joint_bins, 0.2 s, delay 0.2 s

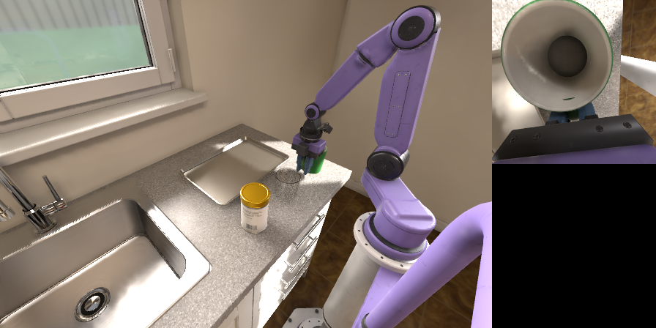R joints 49 -50 6 142 1 32 -90, 309 -97 977, 0 0 -100, -100 0 0, 18. Camera 40 477 1441, 56 -58 -60, -72 -69 0

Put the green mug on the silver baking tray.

128 128 128 128 128 129 128 0
